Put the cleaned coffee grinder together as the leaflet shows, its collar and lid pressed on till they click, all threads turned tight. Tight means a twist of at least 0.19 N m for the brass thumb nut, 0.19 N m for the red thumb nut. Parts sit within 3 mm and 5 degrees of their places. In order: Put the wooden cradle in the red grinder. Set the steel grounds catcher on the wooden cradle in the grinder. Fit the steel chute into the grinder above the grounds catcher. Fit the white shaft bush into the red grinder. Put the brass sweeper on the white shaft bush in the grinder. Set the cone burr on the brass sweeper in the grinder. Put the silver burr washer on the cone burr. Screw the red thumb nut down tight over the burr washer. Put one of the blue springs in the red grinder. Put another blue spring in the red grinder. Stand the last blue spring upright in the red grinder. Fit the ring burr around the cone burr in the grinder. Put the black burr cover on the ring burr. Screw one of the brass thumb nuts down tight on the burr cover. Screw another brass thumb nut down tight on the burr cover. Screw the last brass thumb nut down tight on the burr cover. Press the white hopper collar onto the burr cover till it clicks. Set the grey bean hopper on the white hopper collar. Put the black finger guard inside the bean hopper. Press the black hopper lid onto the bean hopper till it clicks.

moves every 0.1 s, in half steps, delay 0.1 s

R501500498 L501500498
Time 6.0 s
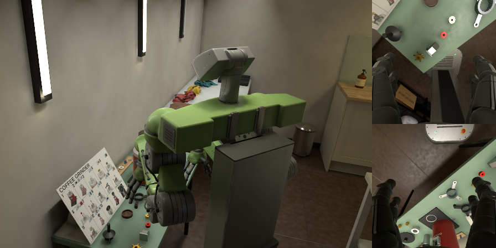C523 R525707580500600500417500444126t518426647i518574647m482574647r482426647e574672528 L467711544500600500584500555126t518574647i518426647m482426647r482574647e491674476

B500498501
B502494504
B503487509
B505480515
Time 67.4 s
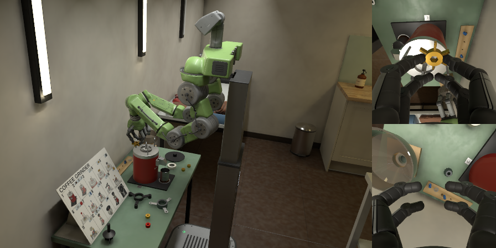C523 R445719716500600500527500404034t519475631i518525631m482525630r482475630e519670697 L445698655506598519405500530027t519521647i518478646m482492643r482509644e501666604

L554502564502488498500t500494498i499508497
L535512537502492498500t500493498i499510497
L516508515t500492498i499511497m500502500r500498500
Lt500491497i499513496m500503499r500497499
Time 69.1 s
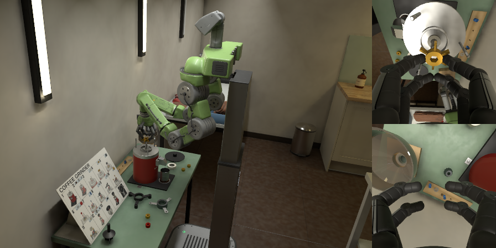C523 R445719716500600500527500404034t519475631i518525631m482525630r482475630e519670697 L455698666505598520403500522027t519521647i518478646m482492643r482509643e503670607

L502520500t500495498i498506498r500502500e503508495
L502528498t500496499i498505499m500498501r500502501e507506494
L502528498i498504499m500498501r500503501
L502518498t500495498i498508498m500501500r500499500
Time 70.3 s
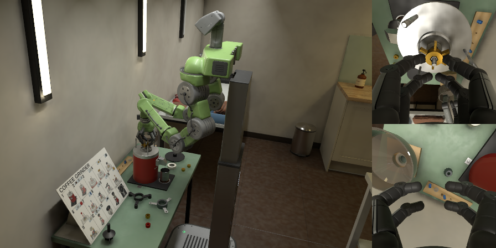C523 R445719716500600500527500404034t519475631i518525631m482525630r482475630e519670697 L455708666504598520403500522026t519521647i518478646m482491644r482509644e505674605

L502518500i498509498m500498501r500502501
Lt500494498i498508498
Lt500495498i498507498m500497501r500504501
Lt500496499i498506499m500496502r500504502
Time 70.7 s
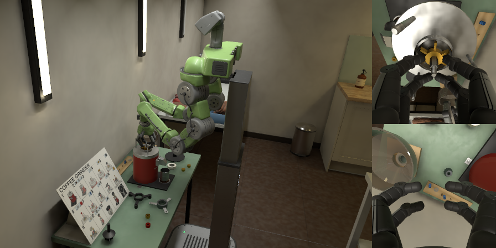C523 R445719716500600500527500404034t519475631i518525631m482525630r482475630e519670697 L455712666504598520403500522027t519521647i518478647m482491644r482509644e506676604

Lt500497499i498504499m500497501r500502501
Lt500499500i499501500m500501500r500499500
Lt500501500i500499500m500502499r500498499
Lt500501500m500501499r500499499
Lt500502499i500498499m500499499r500501499
Lt500502500i500498500m500497500r500503500
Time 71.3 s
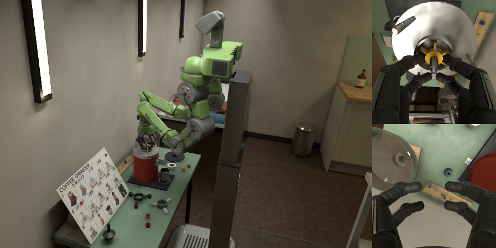C523 R445719716500600500527500404034t519475631i518525631m482525630r482475630e519670697 L455712666504598520403500522030t519523647i518476647m482490644r482511644e506676604

Lt500503500i500497500m500497500
Lt500501500i500499500m500491501r500508501
R502504498500496500500 L502496498i500499500m500490502r500509502
R501530487500480500500 L502476498t500501500i500498500m500490502r500510502
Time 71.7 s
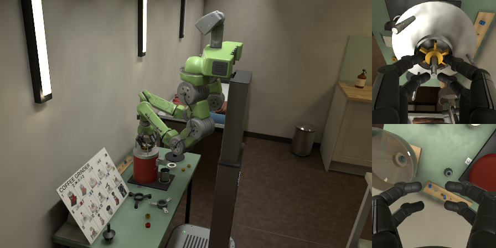C523 R445719717500600500527500404034t519475631i518525631m482525630r482475630e519670697 L455712666504598520403500522034t519525647i518475647m482484645r482516645e506676604

R500560475502460500500 L502454500i500499500m500493501
R502594463502440500500 L502432500i500501500m500496501r500504501
R500614455500426502500 L502422498500498500500i500501500
R499624453498420502500 L493432489500494500500
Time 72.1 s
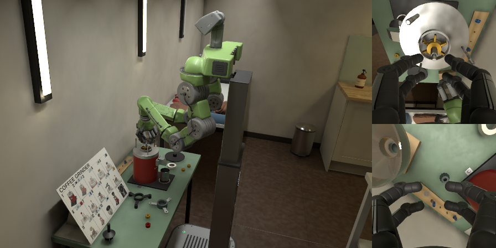C523 R445734711501600501556500417034t519475631i518525631m482525630r482475630e520673696 L455701666504598520402499522035t519525647i518474647m482476646r482524647e505672605

R499622453498422502500 L484454475500488498500m500499500r500501500
R501602461500434502500 L466476450498478498500
R502574471501450504500 L449492428496466499500t500498500i500502500m500501500r500499500
R500540484499472504500 L437500412496458501500t500496499i500505499m500506499r500494499
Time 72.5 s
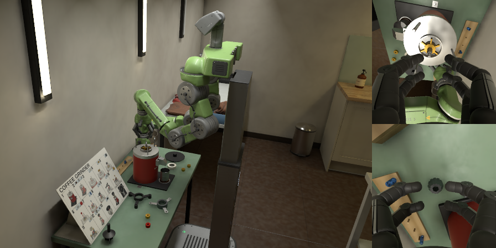C523 R444757703501600501590499456034t519475631i518525631m482525630r482475630e519678694 L450693659502598520401500510035t519525647i518475647m482475647r482525647e504666605

L433502407494456501500t500498500i500502500m500502500r500499500
L433500403494454499500
L431500403494454499500
L431500405494454499500
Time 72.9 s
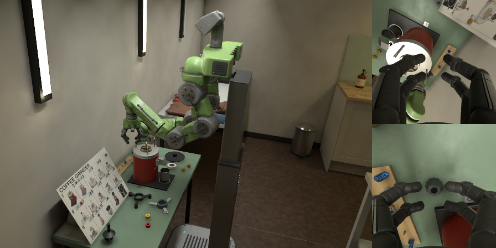C523 R444760701500600500593500463034t519475631i518525631m482525630r482475630e519679694 L435693639497598517402501478030t519523647i518477646m482478646r482523647e502666602

L434500410494456499500m500499500
L446500426496464501500
L460500443496474501500
L479500470496484501500
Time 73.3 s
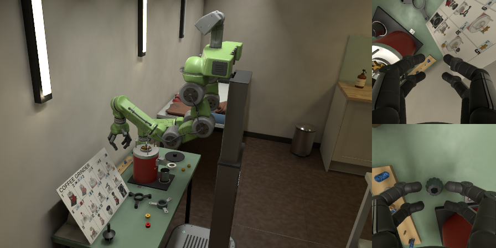C523 R444760701499600500593501463034t519475631i518525631m482525630r482475630e519679694 L422694622493599513412501452030t519523647i518477646m482477647r482523647e495665600

L495498489498494500500
L502498500
hold
R502500500500502500500
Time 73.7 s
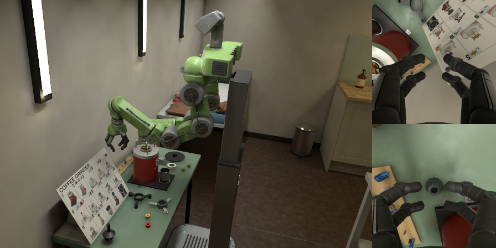C523 R444760701499600500593501463034t519475631i518525631m482525630r482475630e519679694 L420694620493599512415500448030t519523647i518477646m482477647r482523647e493665600

R502504500500514500500
R502508500500528498500
R502512500500542498500 L502498500
R502514500500546500500
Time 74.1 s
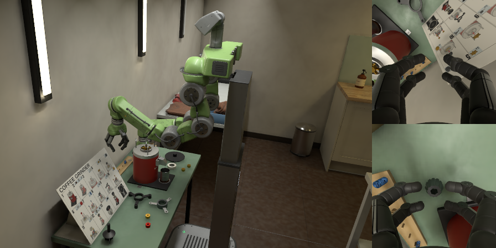C523 R444761701500600500587500450034t519475631i518525631m482525630r482475630e519679694 L420694620493599512415500448030t519523647i518477646m482477647r482523647e493665600

R502518498500542500500
R500522500500532500500
R500526500500518500500
R502528500t500503500i500497500m500497500r500503500
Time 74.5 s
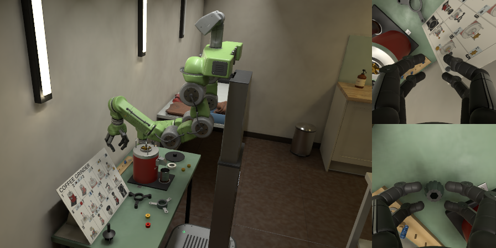C523 R444766701501600500570499429034t519475631i518525631m482525630r482475630e518680694 L420694620493599512415500448030t519523647i518477646m482477647r482523647e493665600

R502518500t500509500i500492500m500492500r500508500
Rt500504500i500497500m500497500r500503500
Rt500502499i500496499m500497499r500503499
Rt500498500i500498500m500498500r500502500
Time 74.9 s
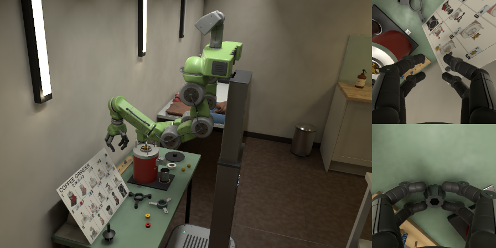C523 R444769701501600500569499428023t519480631i518520631m482520630r482480630e516680694 L420694620493599512415500448030t519523647i518477646m482477647r482523647e493665600

Rt500502500i500495500m500495500r500505500
Rt500503500
Rt500505500i500496500m500495500r500505500
Ri500499500m500500501r500500501
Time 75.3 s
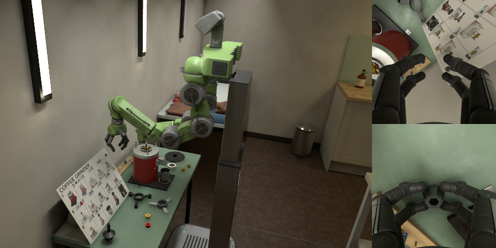C523 R444769701501600500570499428018t519482630i518516631m482516631r482483631e516680694 L420694620493599512415500448030t519523647i518477646m482477647r482523647e493665600

Rt500504500m500501500
Rt499500499i500497498m500497498r500503498
Rt499501498i500493497m500493497r500507497
Rt500502498m500492497
Rm500493497r500507497
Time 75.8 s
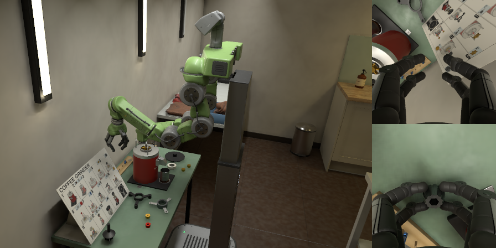C523 R444769701501600500570499428017t518483630i518516631m482516631r482484631e516680694 L420694620493599512415500448030t519523647i518477646m482477647r482523647e493665600

hold
R502500500
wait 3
R502472500
R502442502500496502500
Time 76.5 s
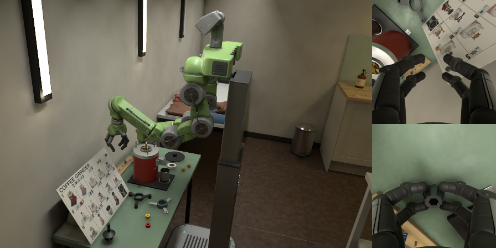C523 R445769701501600500570499428016t519483630i518515631m482516631r482483631e516680694 L420694620493599512415500448030t519523647i518477646m482477647r482523647e493665600

R499406506500486502500
R502384508498476500500i500493496m500492496r500509495
R502370502498472500500t500504498i500492496
R505368493498470500500m500491496r500510495
